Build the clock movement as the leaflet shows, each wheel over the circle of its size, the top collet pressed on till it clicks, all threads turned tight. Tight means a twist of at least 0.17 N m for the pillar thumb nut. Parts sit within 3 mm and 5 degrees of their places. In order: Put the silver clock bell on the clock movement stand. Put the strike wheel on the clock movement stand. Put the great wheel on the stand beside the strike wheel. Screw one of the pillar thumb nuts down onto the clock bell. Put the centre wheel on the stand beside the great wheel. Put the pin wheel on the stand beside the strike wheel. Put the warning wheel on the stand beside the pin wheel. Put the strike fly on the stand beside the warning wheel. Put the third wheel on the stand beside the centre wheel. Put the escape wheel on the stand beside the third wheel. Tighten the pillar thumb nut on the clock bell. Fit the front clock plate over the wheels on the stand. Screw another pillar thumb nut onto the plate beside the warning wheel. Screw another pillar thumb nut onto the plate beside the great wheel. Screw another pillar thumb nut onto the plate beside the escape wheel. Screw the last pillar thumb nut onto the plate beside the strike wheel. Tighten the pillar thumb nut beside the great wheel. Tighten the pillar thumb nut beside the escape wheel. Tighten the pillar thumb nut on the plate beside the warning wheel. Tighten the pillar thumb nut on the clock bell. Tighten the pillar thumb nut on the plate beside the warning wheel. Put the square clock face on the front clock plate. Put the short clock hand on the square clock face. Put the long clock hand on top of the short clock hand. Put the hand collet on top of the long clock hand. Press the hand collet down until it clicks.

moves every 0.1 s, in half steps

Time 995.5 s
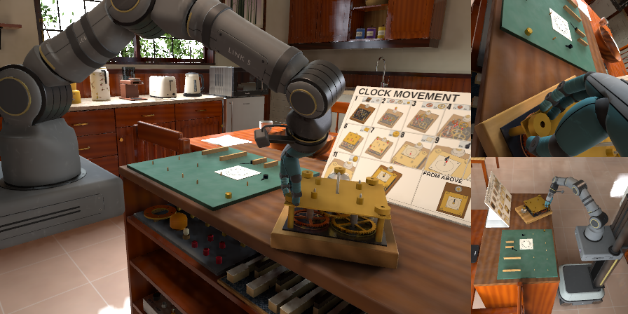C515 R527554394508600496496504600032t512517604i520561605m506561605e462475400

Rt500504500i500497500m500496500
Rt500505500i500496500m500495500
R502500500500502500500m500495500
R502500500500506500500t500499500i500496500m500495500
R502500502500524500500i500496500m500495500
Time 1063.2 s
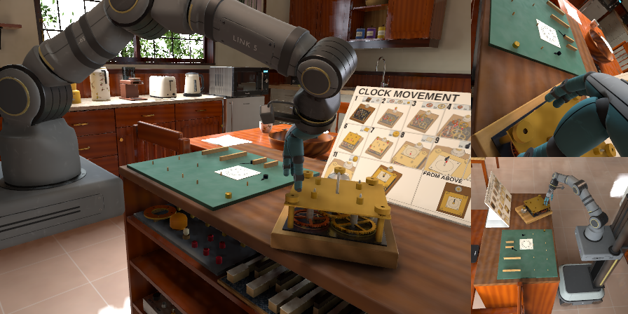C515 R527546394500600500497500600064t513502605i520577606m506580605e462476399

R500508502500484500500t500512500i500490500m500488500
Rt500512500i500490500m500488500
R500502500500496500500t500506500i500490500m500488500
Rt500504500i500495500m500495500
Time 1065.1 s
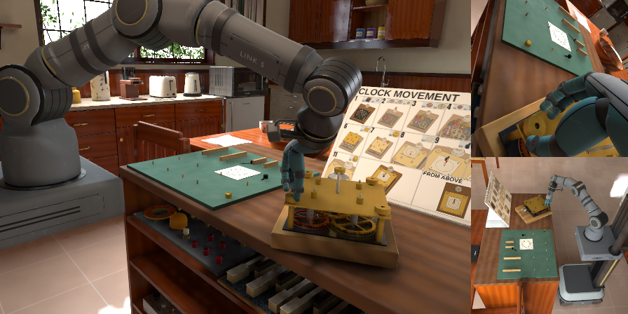C515 R527552394500600500490500599032t513518604i520562605m506561605e465480398

hold
hold
hold
hold
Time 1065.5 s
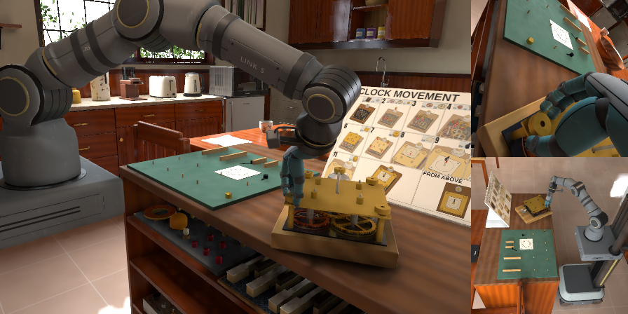C515 R527554394500600500490500599032t513518604i520562605m506561605e465481398

R500500500500508500500e499496508
R500500500500514500500
R500498500500522500500
R500498502500522498500
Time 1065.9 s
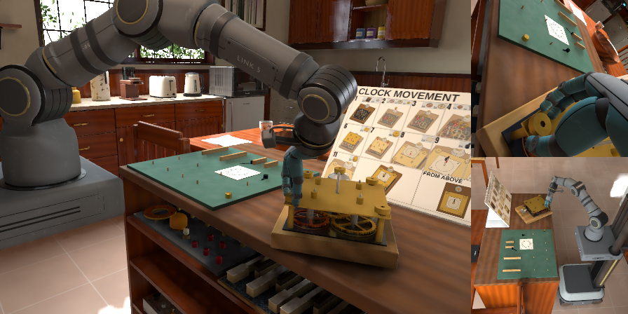C515 R527554394500600500496500600032t513518604i520562605m506561605e465480399

R500500500500518500500
hold
hold
hold
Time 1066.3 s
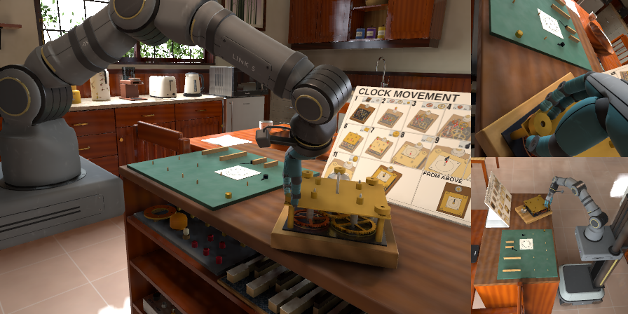C515 R527554394500600500504500600032t513518604i520562605m506561605e464478399

hold
R500498502t500504500i500496500m500496500
hold
Rt500504500i500496500m500496500
Rt500504500i500496500m500496500
Rt500499500i500496500m500496500
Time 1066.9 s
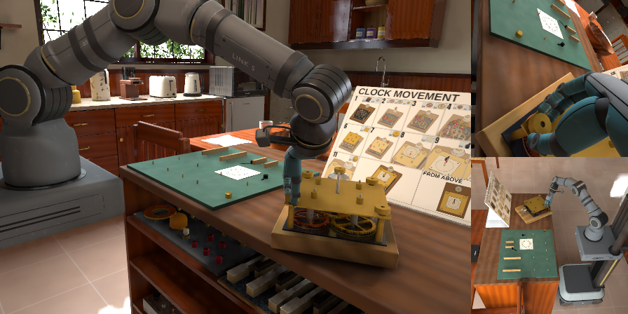C515 R527554394500600500504500600023t513521604i520557605m506556605e464478399

R502500502i500496500m500496500
Ri500496500m500495500
Ri500496500m500496500
Ri500496500m500495500
Ri500501500m500495500
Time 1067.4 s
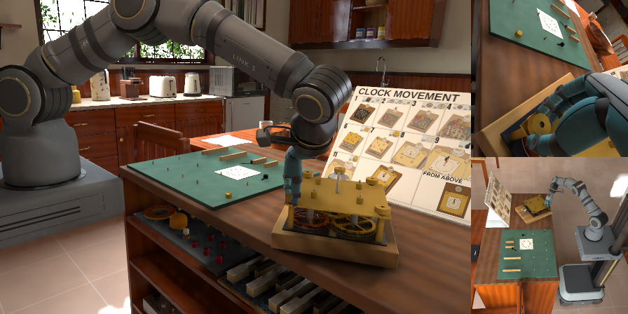C515 R527554395500600500503500600020t513519604i520552605m506550605e464478399

Rt500501500i500499500m500499500
Rt501514497i499494498m499496497
Rt500507499i500496499m500498499
Rt500499500i500501500m500500501
Rt500497500m500501501
Rt500496500i500502500m500502500
Rt500496500i500503500m500503500
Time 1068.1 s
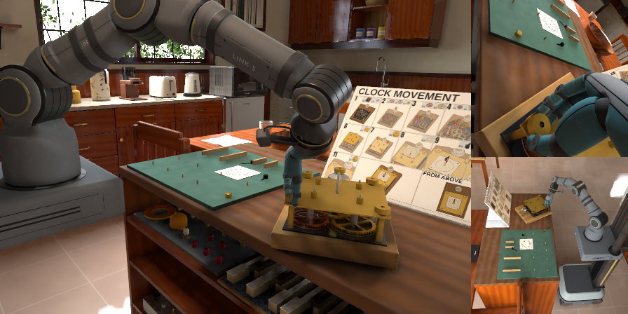C515 R527554394500600500503500600022t513518604i520554605m505551606e464478399

Rt500496500i500503500m500504500
Rt500495500i500509500m500512500
Rt500497500i500507500m500514499
Rt500500501m500514499
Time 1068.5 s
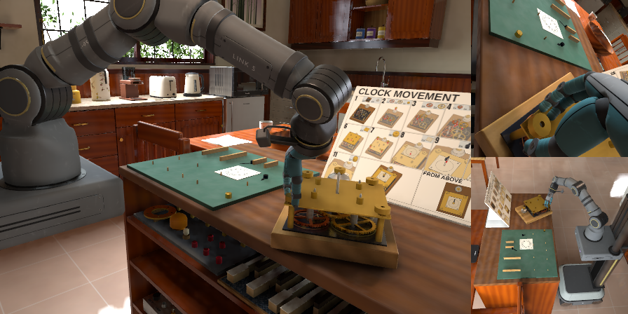C515 R527554394500600500503500600036t513513604i520562605m505563605e464478399

Rt500502500m500506499
Rm500499500
Rm500496501
Rt500501500
hold
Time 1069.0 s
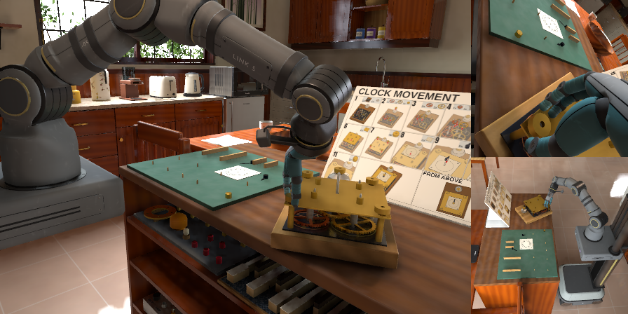C515 R527554394500600500503500600035t513516604i520562605m505564605e464478399

Rm500499500
hold
R500496500
R500482500
R500466502
R500452502
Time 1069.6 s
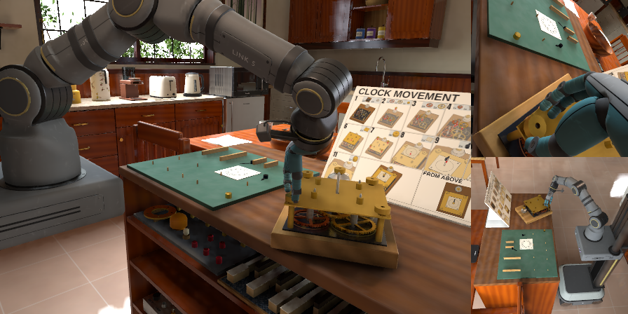C515 R527551394500600500504500600034t513516605i520562605m505563605e463477399

R500448502
R500460500
hold
hold
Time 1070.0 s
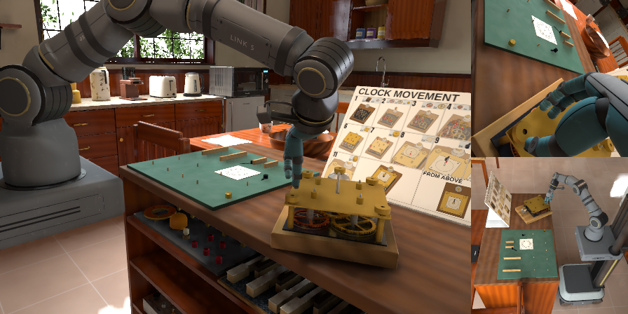C515 R527545394500600500503500600034t513516605i520562605m505563605e462475399

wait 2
R500500502t500497500i500503500m500503500
Rt500492500i500509500m500508500
Rt500486500i500514500m500513500
Rt500483500i500517500m500517500
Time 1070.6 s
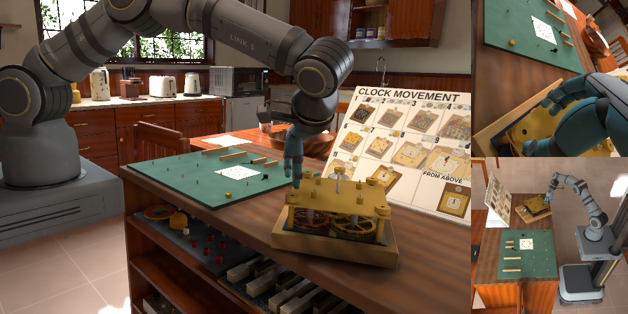C515 R527545394500600500503500600048t513510605i520570606m505570606e462475399

Rt500481499i499515500m500518500
Rt500485498i500514498m500515499
hold
Ri500504499m500504500
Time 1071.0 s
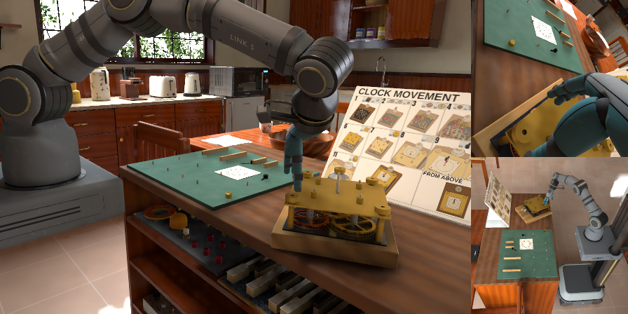C515 R527545394500600500503500600081t513491603i520588604m505588605e462475399

hold
Rt500501501i500499501m500499501
R500500500500496498500t500511501i500489501m500493500
R500500500500488498500t500517502i500488501m500488500
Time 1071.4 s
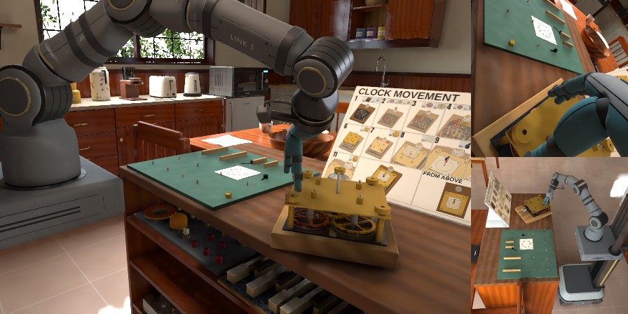C515 R527545394500600500503500600081t512491604i520586605m505588606e462475399

R500502500500480498500t500512501i500487500
R500506500500476500500t500508500i500489500m500489500
R500508500500480500500t500503498i500488500m500488500
Rt500507499i500488500m500488500
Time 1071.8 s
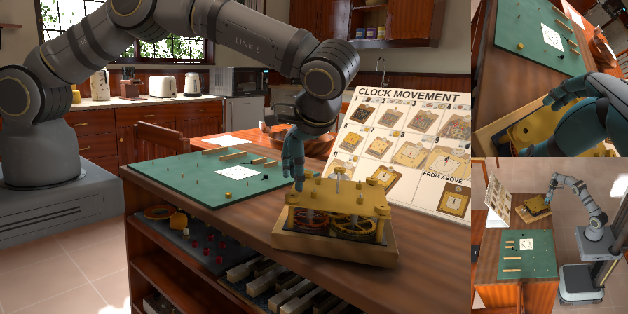C515 R527546394501600500492500600055t513505605i520570605m505574606e463478399

Rt500509500i500495500m500488500
Rt500510500i500495500m500495500
Rt500504500m500495500
Rt500503500
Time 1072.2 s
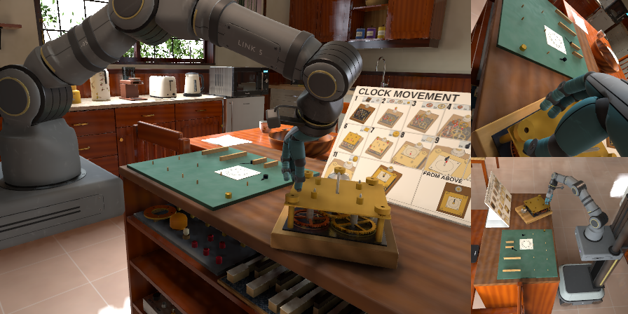C515 R527547394501600500490500599036t513514605i520562605m505563606e464478398

Rt500500499
Rt500508499i500496500m500495499
Rt500502500i500500499m500500499
Ri500501500m500501500
Ri500502500
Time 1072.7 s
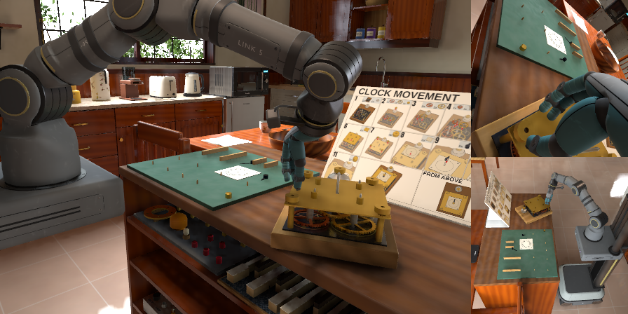C515 R527547394501600500490500599031t513517604i520561605m505561605e464478398

hold
R500502502
R500514500498500502500
R500524500
R500532500
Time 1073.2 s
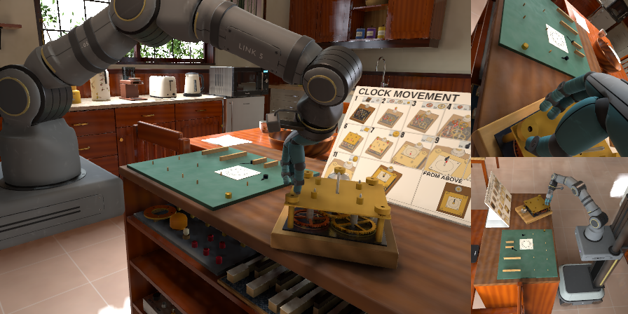C515 R527549394500600500490500599032t512517605i520562605m505562605e464479398

R500530500
R500530502
R500526502
R500518502
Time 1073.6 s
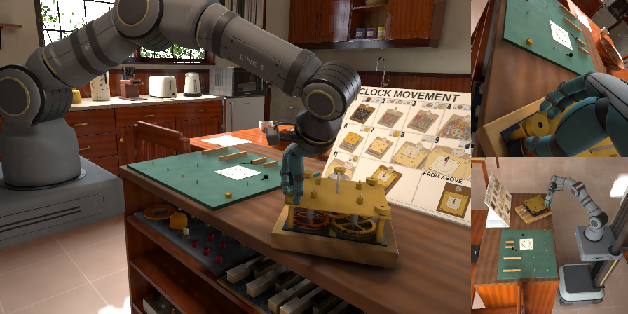C515 R527554394500600500490500599032t512517605i520562605m505562605e465481398

hold
hold
hold
R500500500500506500500
R500500500500514500500
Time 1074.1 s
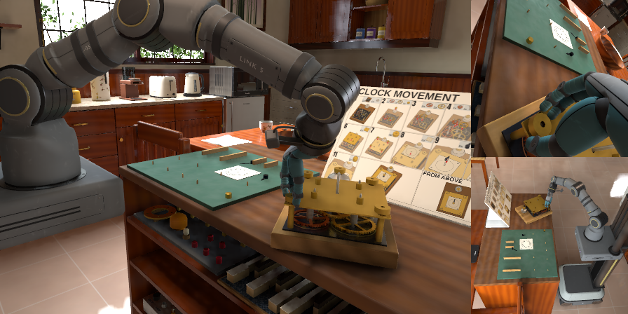C515 R527554394500600500491500600032t512517605i520562605m505562605e465481398

R500500500500520500500
R500500500500524500500
hold
hold
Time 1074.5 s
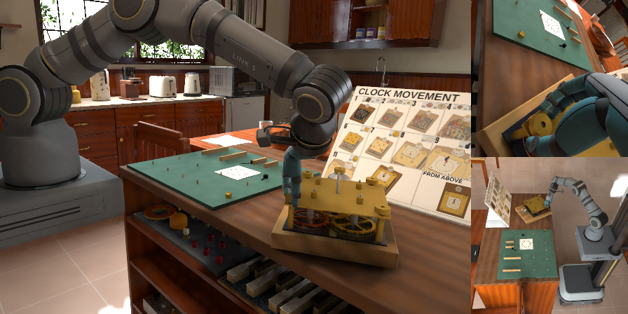C515 R527554394500600500502500600033t512517605i520562605m505562605e464478399

R502500500500504500500
hold
hold
R500500502
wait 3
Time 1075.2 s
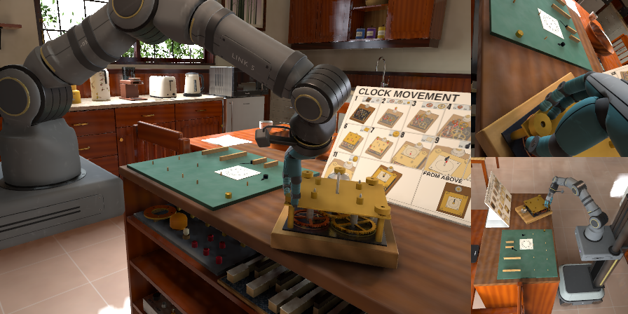C515 R527554394500600500503500600032t512517605i520562605m505562605e463478399

hold
R500484500500506500500
R500470500500516500500m500501500
R502468500500542500500
R500480502500570500500
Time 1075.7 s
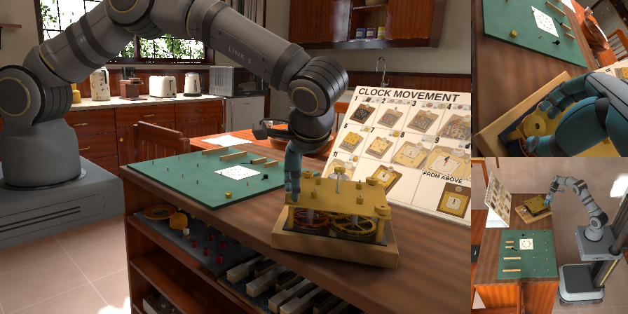C515 R527551394500600500511500599033t512517605i520562605m505562605e462475399

R502492500500592500500e453436530
R500498500500604500500e447436535
R500498500500606500500
R500498500500608500500
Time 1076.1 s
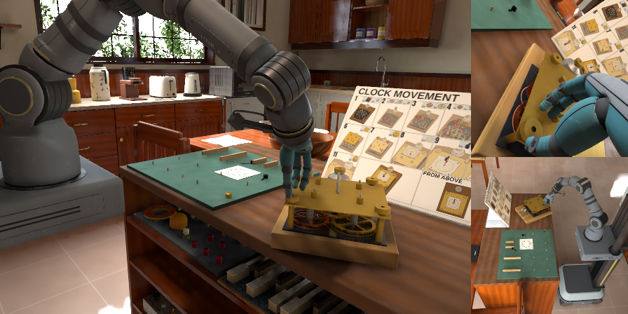C515 R527550394500600500559500581033t512517605i520562605m505562605e454465404

R498498500500606500500
R498500500500606500500
R498500500500606500500
R500500500500606500500
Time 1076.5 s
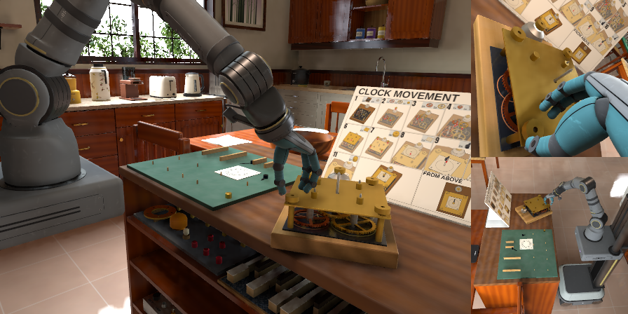C515 R527550394500600500594500535033t513517605i520562605m505562605e446458409

R500500500498606502500
R500502500498606502500e488508603
R502502500498606500500
R504500501498602498500
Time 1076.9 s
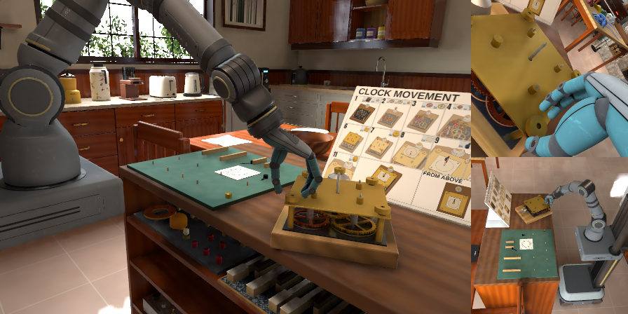C515 R526551394498600501597502477033t513517605i520562605m505562605e443458422

R506504501497578495500
R506510501497548495500
R504512501496522497500
hold
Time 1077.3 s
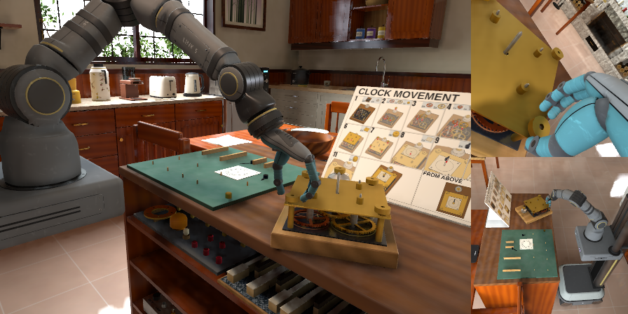C515 R527553394500600500584500446033t513517605i520562605m505562605e444467440

hold
hold
hold
R500502500500498500500
R498502500500496500500
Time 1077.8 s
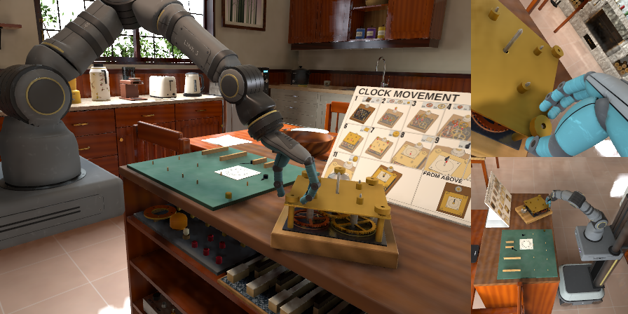C515 R527553394500600500584500445033t513517605i520562605m505562605e445468441

hold
hold
hold
hold
R500500498t500506500i500495500m500495500
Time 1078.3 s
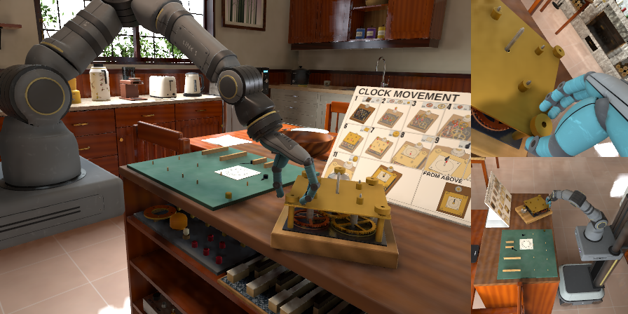C515 R526554394500600500584500446033t513517605i520562605m505562605e445467440

hold
Ri500495500m500495500
R500500498t500505500i500495500m500495500
Rt500504500i500495500m500495500
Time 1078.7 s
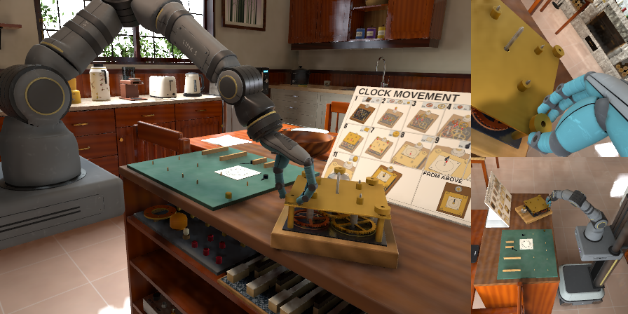C515 R526554394500600500584500446021t513523605i520555605m505556605e445467440

Rt500499500i500495500m500495500
Rt500502500i500499500m500499500
Rt501515496i499494498m500494497
Rt503528490i498489496m499489495
Rt504534484i497485494m499485493
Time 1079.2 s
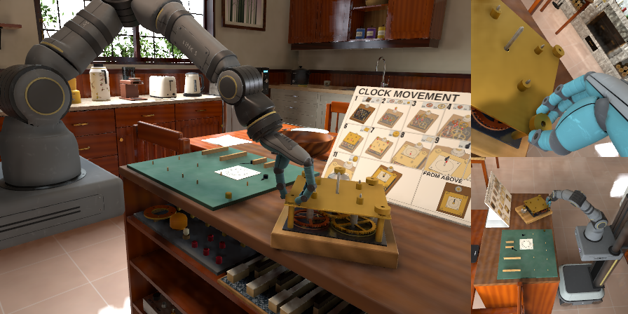C515 R526554394500600500584500446016t513525605i520553605m505554605e445467440

Rm499485493
Ri497484493m500484492
hold
R500498498500506500500t503532485i498483494
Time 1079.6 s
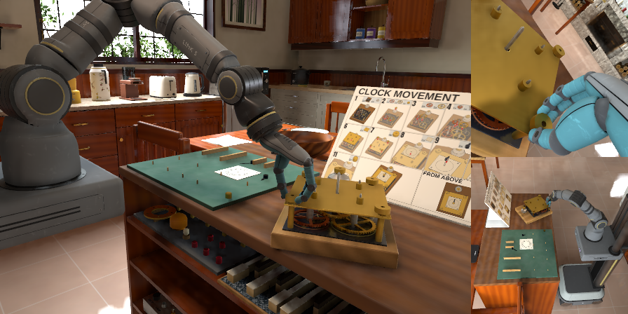C515 R526554394500600500584500446016t514525604i519553605m506554605e445467440

R500498498500512500500
R500498498500518500500
R500498498500522500500
R500498498500524500500
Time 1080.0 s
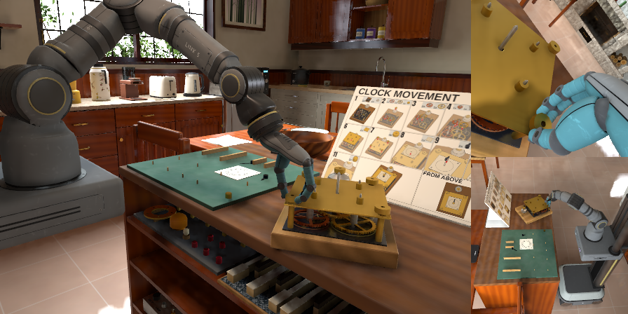C515 R526554394500600500579500439016t514525605i520553605m507554605e445470444

R500498500500526500500
R500498498500526500500
R500498498500528500500
R500498498500528500500
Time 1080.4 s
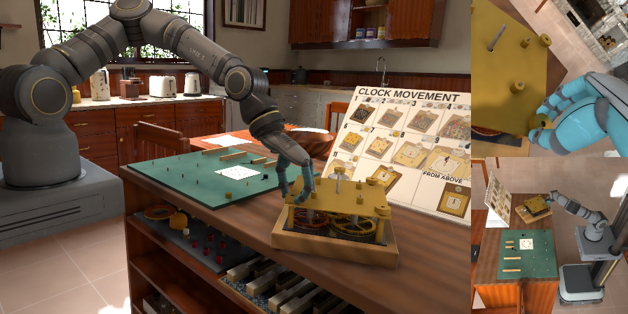C515 R526554394500600500569500428016t514525605i520553605m507554605e445476450

R500498500500526500500
R500498498500524500500e504542527
R500498500500520500500
hold
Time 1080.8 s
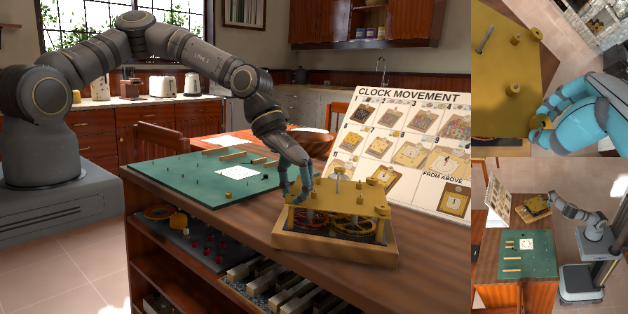C515 R526554394500600500560500420016t513525605i520553605m507554605e446483454

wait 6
R498496498
hold
hold
R498496498500506500500
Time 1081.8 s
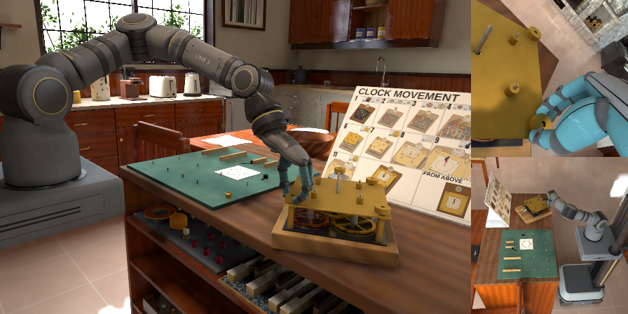C515 R526554394500600500559500419016t513525605i520553605m507554605e446484455

R498496498500512500500
R498496498500518500500
R498496498500522500500
R498498498500526500500
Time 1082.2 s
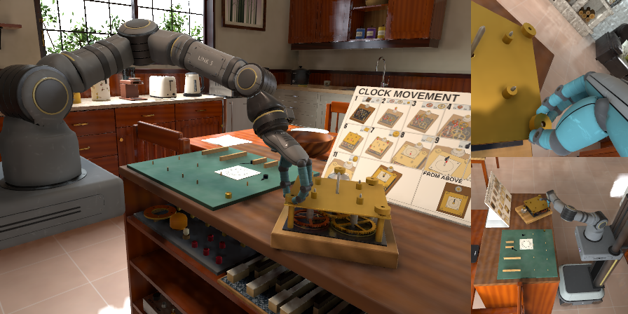C515 R526554394500600500551500414016t513525605i520553605m507554605e447487456

R498496498500526500500
R498496498500528500500
R498496498500528500500
R498496498500528500500
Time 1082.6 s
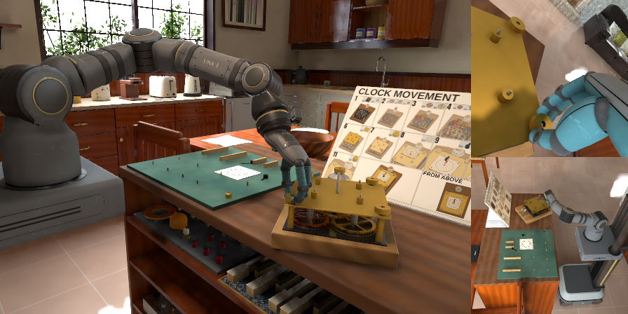C515 R526554394500600500538500407016t513525605i520553605m507554605e448491457

R498498498500526500500
R498498498500524500500
R498496498500520500500
R498496498500514500500
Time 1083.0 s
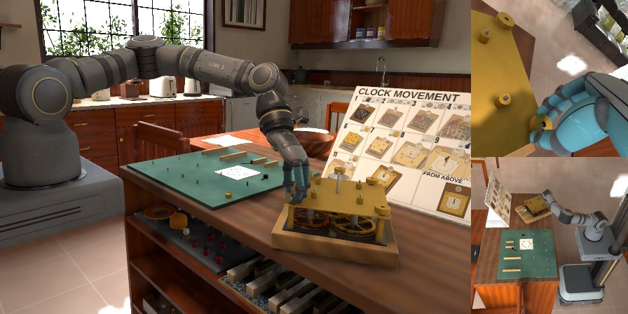C515 R527554394500600501526500404016t512525605i520552605m507554605e449495458

Ri498485494m497483492
hold
hold
Rt505532484m501486493
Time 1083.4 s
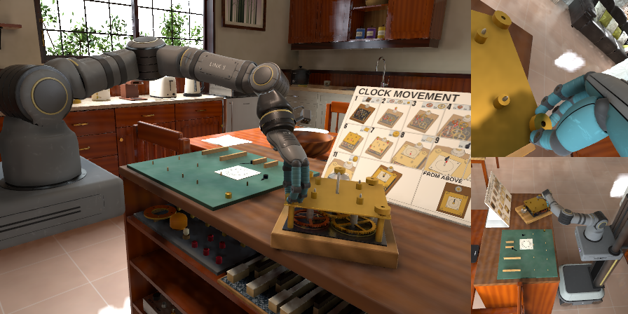C515 R526554394500600500524500403014t512525604i521552605m503552605e450496458

hold
R498496498500504500500
R500496498500510500500
R500496498500516500500
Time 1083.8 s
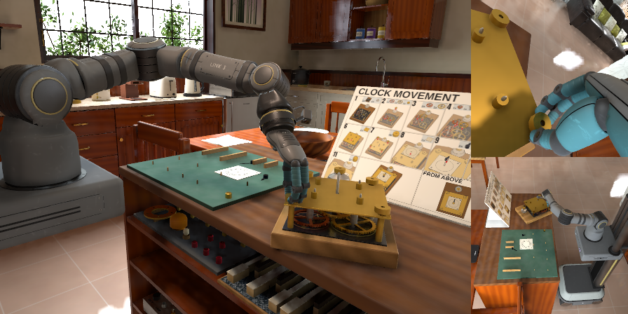C515 R526554394500600500522500402015t512526604i522552605m506553605e450496457

R500496498500520500500
R500498498500524500500
R500498498500526500500
R500496498500526500500
